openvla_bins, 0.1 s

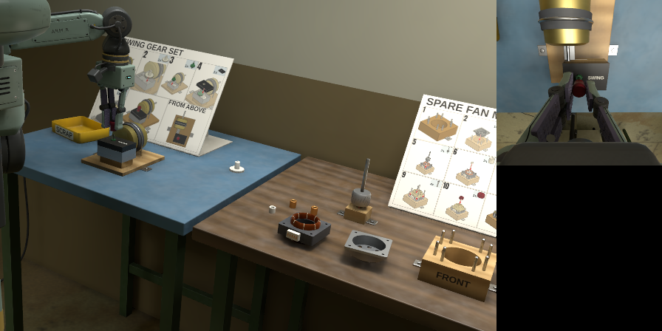R -340 -112 1456, -11 93 34, 87 26 -43, 18. Base. Camera 554, 10 -93 -34

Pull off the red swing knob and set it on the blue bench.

121 128 132 128 128 128 1 128 128 128
